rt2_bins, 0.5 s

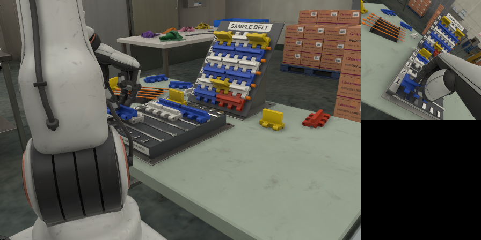R 389 409 112, 3 0 -100, 100 -1 3, 6, tips 21 51 176, 34 77 178, 9 79 177, -14 61 79, -31 59 72. Base. Camera -85 -353 402, 64 68 -37, 72 -69 -3

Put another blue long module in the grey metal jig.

0 128 122 119 128 127 131 255 128 128 128 128 128 128 128 128 128 128 128 128 128 128 128 128 128 128
